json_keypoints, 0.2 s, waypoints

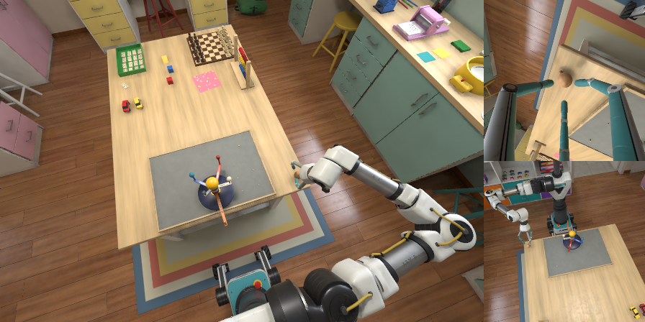R 501 -380 62, 36 -11 -93, 13 99 -7, 51, tips 0 -32 199, 27 16 200, -28 16 200. Base. Camera 260 -28 927, 40 -12 -91, -31 -95 -1
{"arm": {"points": [457.9, -367.0, 173.7, 496.0, -415.6, 64.8, 505.3, -345.2, 59.9], "thumb": [0.0, -32.4, 199.4], "index": [27.4, 15.8, 199.6], "middle": [-27.8, 15.8, 199.6]}, "base": [0.0, 0.0, 0.000]}

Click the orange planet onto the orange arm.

{"arm": {"points": [471.0, -352.3, 174.8, 500.4, -414.4, 70.3, 502.9, -345.4, 54.0], "thumb": [0.0, -32.7, 199.3], "index": [27.6, 15.3, 199.0], "middle": [-27.6, 15.4, 199.5]}, "base": [0.0, 0.1, 0.000]}
